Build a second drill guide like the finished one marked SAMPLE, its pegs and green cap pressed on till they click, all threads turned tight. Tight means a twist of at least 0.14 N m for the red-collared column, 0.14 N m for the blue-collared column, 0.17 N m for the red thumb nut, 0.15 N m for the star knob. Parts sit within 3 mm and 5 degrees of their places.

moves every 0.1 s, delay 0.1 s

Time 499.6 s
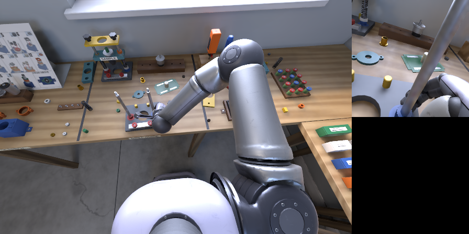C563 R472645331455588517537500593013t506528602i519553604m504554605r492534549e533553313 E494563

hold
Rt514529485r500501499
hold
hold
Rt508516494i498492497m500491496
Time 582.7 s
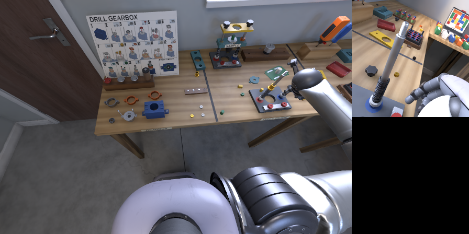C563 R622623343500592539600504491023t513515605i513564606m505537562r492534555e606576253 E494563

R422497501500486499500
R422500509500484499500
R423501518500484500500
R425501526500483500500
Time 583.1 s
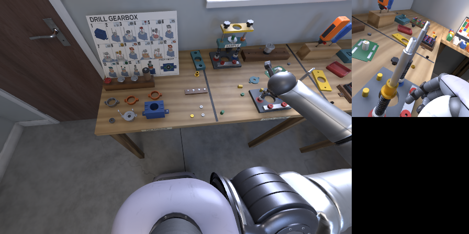C563 R598621344496592539600502506023t513515605i513564606m505537562r492534555e606574254 E494563

R428501533500483500500
R431501538500482500500
R434501543501482500500
R436501547501482500500
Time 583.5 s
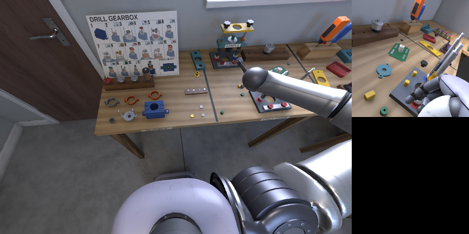C563 R576622354489592538597501525023t513515605i513564606m505537562r492534555e601559271 E494563

R438501550501483500500
R439501552501484500500
R440503553501484500500
R440507554501485500500
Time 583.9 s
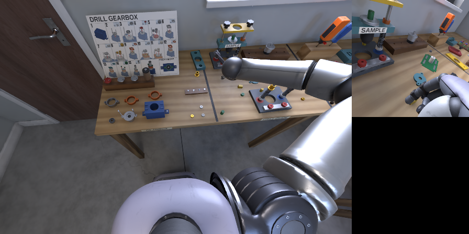C563 R557623370483592536591501542023t513515605i513564606m505537562r492534555e587551289 E494563

R443514552501486500500
R448521549501488500500
R457528542501491500500
R469532531501493500500
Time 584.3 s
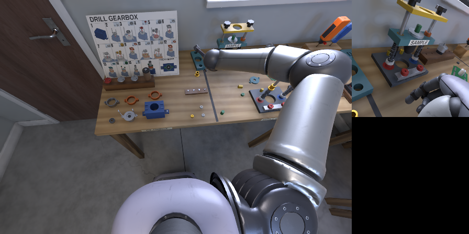C563 R539628386478592533584500555023t513515605i513564606m505537562r492534555e571552303 E494563

R481528520
R491518510
hold
hold
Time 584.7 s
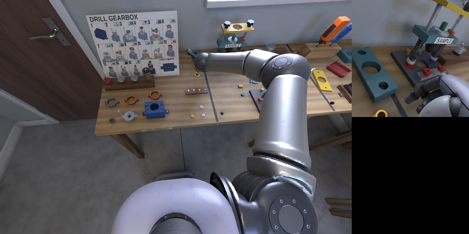C563 R533636393476591533581500559023t513515605i513564606m505537562r492534555e561559309 E494563

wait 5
R500499499
hold
R500499499
hold
hold
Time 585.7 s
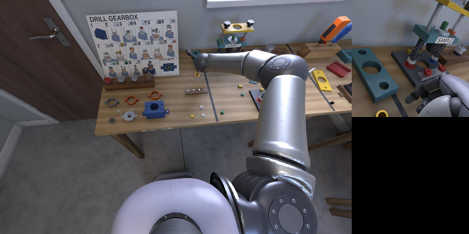C563 R533636393476591533581500559023t513515605i513564606m505537562r492534555e560560309 E494563

hold
R497506502t500501500i500499500
R495514506
R492522509
R490526511
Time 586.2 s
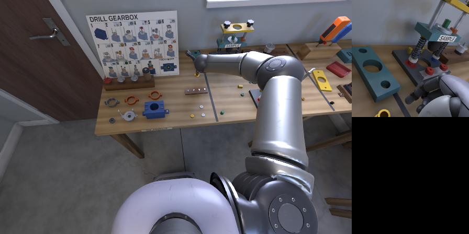C563 R532639394476591533581500559022t513516605i513563606m505537562r492534555e559561310 E494563

R491524509
R493520507
R495512504
hold
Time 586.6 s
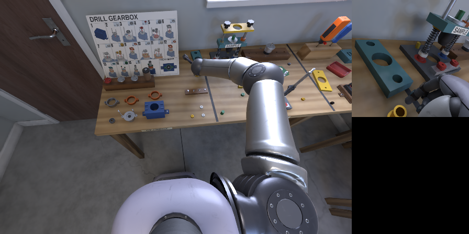C563 R530647397476591533581500559021t513516605i513563606m505537562r492534555e553568312 E494563

hold
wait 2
Rt500506500i500494500
hold
Ri500494500
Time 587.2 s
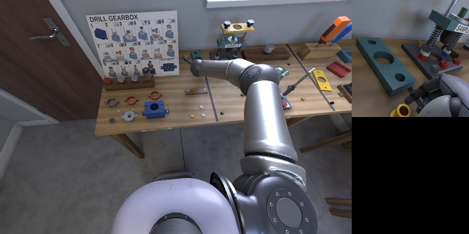C563 R530648398476591533581500559020t513517605i513562606m505537562r492534555e552570312 E494563

Rt500505500i500494500
Rt500505500i500494500
Rt499505500i500494500
Rt499505500i500493500
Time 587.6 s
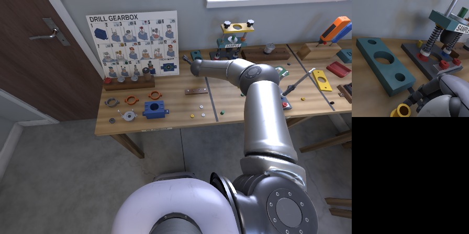C563 R530648398476591533581500559009t513523605i513554606m505537562r492534555e552570312 E494563

Rt500503499i500496499
Rt501507497i501492497m500500498r500500499
Rt501509497m500500497r500500497
R500493499t501510497i501491497
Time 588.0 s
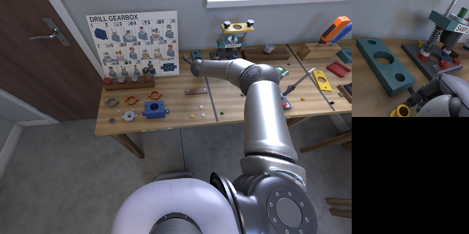C563 R530648398476591533581500559007t513524605i513552606m505537562r492534555e552570312 E494563

R501481498500501500500t501510498m500500497
R508470495500503500500t501509498r500500498e517483495
R520462490500505500500e527474490
R535459484500508500500m500500497r500500498e536472486
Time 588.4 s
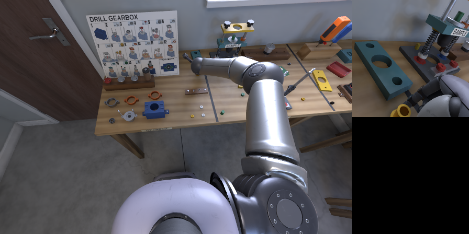C563 R531644398476591533582500558006t513525605i513552606m505537558r492534552e554567311 E494563

R548457479500511500500
R557458475500514500500r500501498
R561460473500517500500m500500498
R562462472500519500500
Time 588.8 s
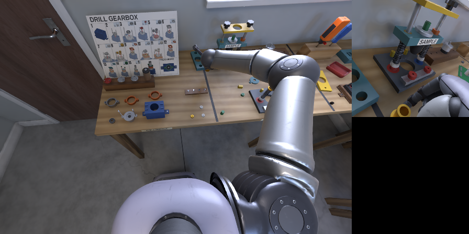C563 R544631392480591536587500549006t513525605i513552606m505537556r492534550e566558306 E494563

R562464472500520500500
R562465472500520500500r500501499
R562465472500521500500
R562465472499522500500
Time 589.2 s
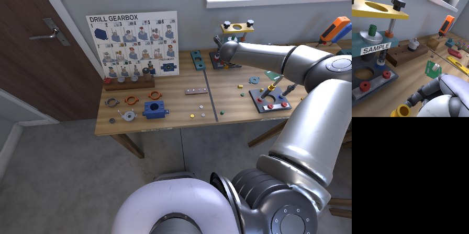C563 R564619384488591539595500530007t513525605i513552606m505537554r492535549e579551297 E494563

R562465473499522500500
R562465473499522499500
R561466473500522499500
R562466473500521499500
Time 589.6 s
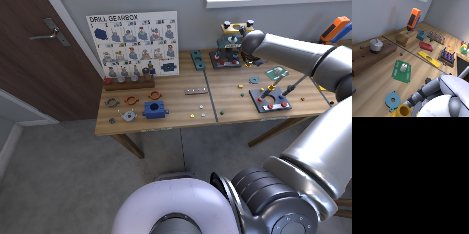C563 R585608376497591541600501506007t513525605i513552606m505537554r492536548e587548288 E494563

R562465473500521500500e518503476
R563465473500520500500
R564465473500519500500
R564467473500518500500
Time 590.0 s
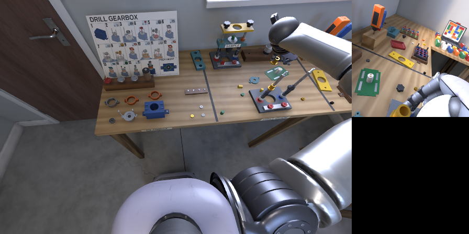C563 R605598368506591540599500483006t513525605i513552606m505537554r492536548e593548280 E494563

R564469473500516499500
R558476475500514499500
R549485478500510499500
R535499484500507500500
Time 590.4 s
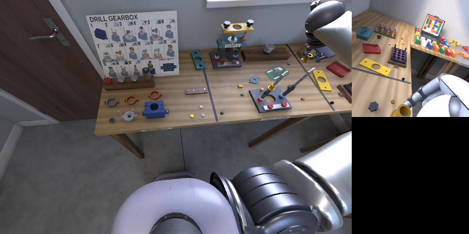C563 R626588359514591539594500466006t513525605i513552606m505537554r492536548e596549274 E494563

R521512490
R510517495
R503513498500501499500
hold
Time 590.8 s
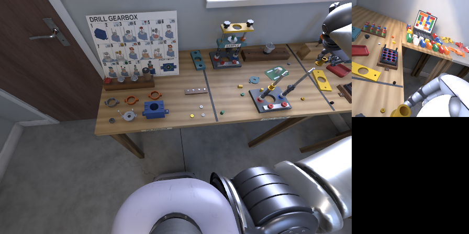C563 R635590355516591538592501460007t513525605i513552606m505537554r492536548e598551273 E494563

hold
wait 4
R498499500
hold
R498499500
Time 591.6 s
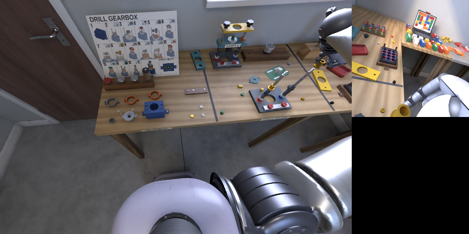C563 R635591355517591537592500460007t513525605i513552606m505537554r492536548e598552273 E494563

R498499500
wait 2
R499502500500500501500
R500505500
R500508500
R500510499
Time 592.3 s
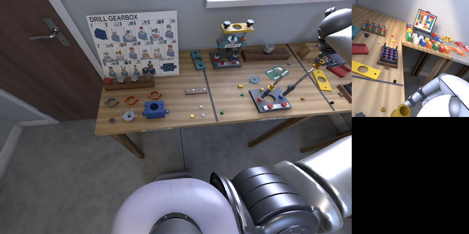C563 R635592356516591537592501460007t513525605i513552606m505537554r492536548e598552273 E494563

R500515499
R499521499
R499528499
R499535500
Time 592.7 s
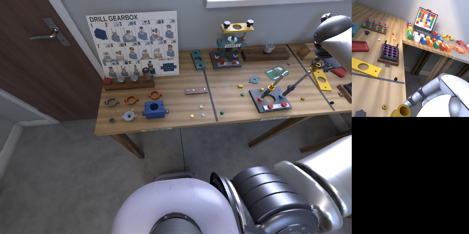C563 R635597356516591537591501460007t513525605i513552606m505537554r492536548e598553273 E494563

R499544499
R499551499
R499549499
R499540500
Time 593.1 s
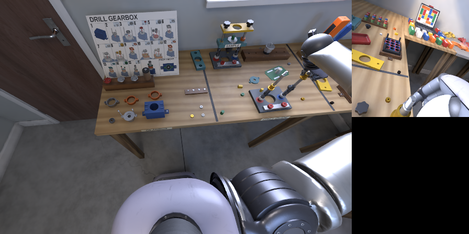C563 R635610356516591537591501460007t513525605i513552606m505537554r492536548e598556275 E494563

R499524499
hold
hold
R499501499
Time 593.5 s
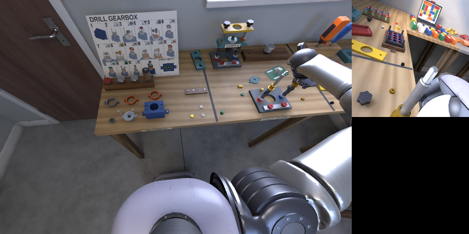C563 R635620356516591538591501460007t513525605i513552606m505537554r492536548e597558277 E494563

hold
hold
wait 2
Rt501505499i501496499
Rt499500500i500499500
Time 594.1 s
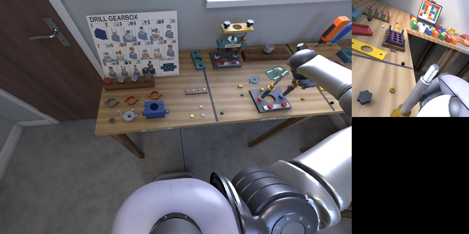C563 R636621356516591538592501460007t513525605i513552606m505537554r492536548e597558277 E494563

Rt500498500i500502500
Rt500497500i500503500
Rt500496500i500504500
Rt500493500i500508500m500500502r500499502
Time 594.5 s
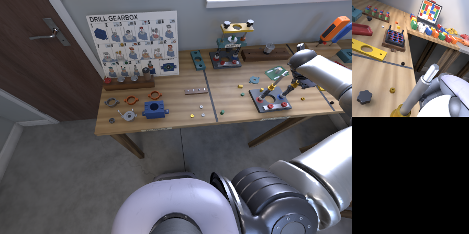C563 R636621356516591537592501460009t513523605i513553606m505537554r492536548e597558277 E494563

Ri500508500m500501503r500499504
Rm500499505r500499505
Rm500500505r500499504
Rm500499504r500499503
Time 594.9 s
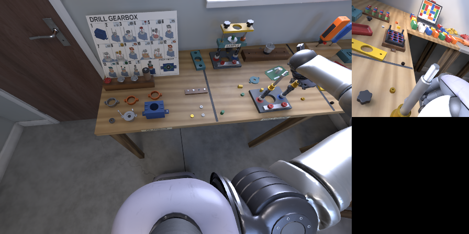C563 R636621356516591537592501460020t513517605i513562606m505537557r492535552e597558277 E494563

Rm500500503
Rr500500502
R497495497
R495489492
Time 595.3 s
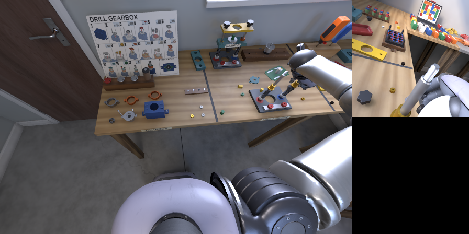C563 R635621356516591537592501460021t513516605i513563606m505536562r492534555e597558277 E494563

R494482487
R492477482
R492478483
hold
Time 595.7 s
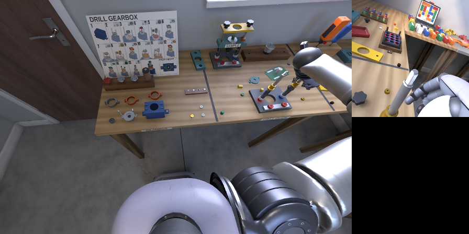C563 R634616352516591537592501460021t513516605i513563606m505537562r492534556e600558272 E494563

hold
hold
hold
hold
